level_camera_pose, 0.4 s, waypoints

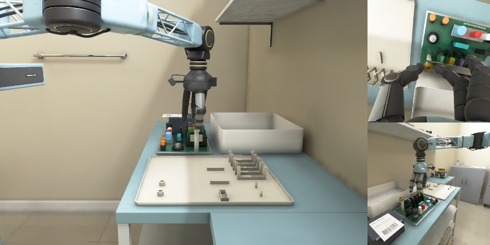R 46 206 1042, -1 100 -1, -14 1 99, 24, tips 0 -24 175, 30 95 176, 0 23 178, -30 94 176. Camera 321, 0 20 98, 100 0 0
R512551510499600499486501599024t500500500i500500500m500500500r500500500

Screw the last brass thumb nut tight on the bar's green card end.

R512551510500600499428501569030t500497500i500508496m500503500r500509496
